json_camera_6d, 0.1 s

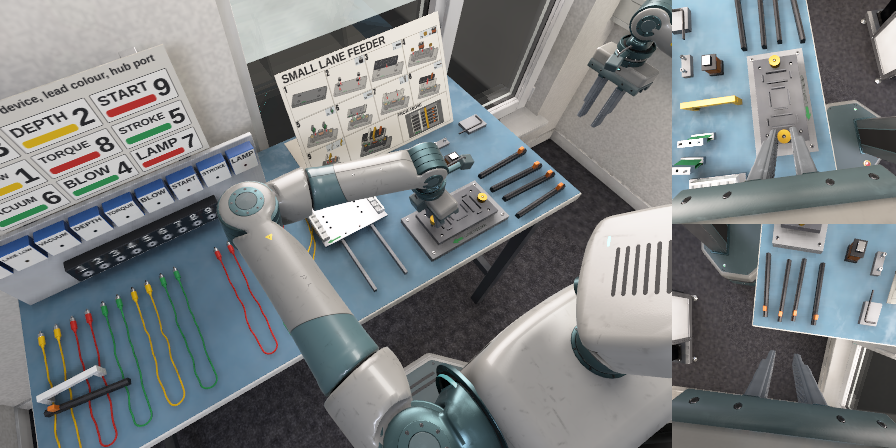R 646 -273 1003, 4 53 85, -49 -73 48, 32. L 246 -15 980, 30 37 88, 50 73 -47, 23. Base. Camera 1775, -4 -52 -85
{"right": {"position": [0.646, -0.273, 1.003], "rotation": [-0.871, 0.435, -0.226, -0.489, -0.728, 0.481], "gripper": 0.032}, "left": {"position": [0.246, -0.015, 0.980], "rotation": [0.813, -0.581, -0.031, 0.501, 0.726, -0.471], "gripper": 0.023}, "base": [0.000, 0.000, 0.000]}

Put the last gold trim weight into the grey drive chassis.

{"right": {"position": [0.646, -0.273, 1.003], "rotation": [-0.871, 0.436, -0.225, -0.489, -0.728, 0.481], "gripper": 0.032}, "left": {"position": [0.246, -0.013, 0.982], "rotation": [0.813, -0.582, -0.031, 0.501, 0.726, -0.471], "gripper": 0.000}, "base": [0.000, 0.000, 0.000]}
